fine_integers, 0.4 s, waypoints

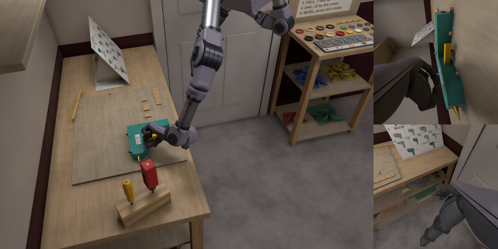R 222 -64 1049, -37 43 -82, 92 6 -39, 96, tips 15 -12 123, 26 105 124, 5 106 125, -16 106 122, -40 102 103. L 83 675 931, 54 67 -51, -83 54 -16, 0, tips 15 -35 108, 21 -53 110, 5 -43 68, -12 -41 61, -27 -38 55. Base. Camera -633 1236 1846, 47 -56 -68, -79 -61 -4
22234,-6420,104920,-18228,-17608,-499,9600,1502,-1205,12306,2592,10543,12443,500,10634,12532,-1610,10619,12174,-3972,10203,10318,8302,67472,93101,-11029,18281,4185,0,1528,-3548,10805,2141,-5323,10971,500,-4346,6835,-1154,-4146,6063,-2729,-3840,5534,0,0,0

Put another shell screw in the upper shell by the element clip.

22202,-6425,104917,-18226,-17606,-496,9600,1499,-1201,12307,2592,10539,12445,500,10631,12533,-1610,10615,12175,-3972,10200,10320,8223,67567,92822,-11037,18412,4280,0,1602,-3825,10705,2145,-5049,10816,500,-4345,6865,-1140,-4098,6094,-2708,-3851,5535,-7,25,2
